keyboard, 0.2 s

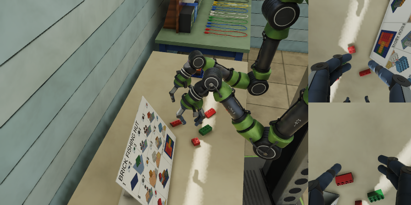R 112 898 1017, 1 100 1, 95 -1 30, 77, tips 0 -48 145, 12 47 146, -12 46 146. L 124 804 753, 1 100 0, -100 1 -1, 35, tips 0 27 145, 12 -25 147, -12 -25 147. Base. Camera 1724, -3 67 74, 100 4 0

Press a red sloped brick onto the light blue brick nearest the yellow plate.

R> a16 f8 s48 q5
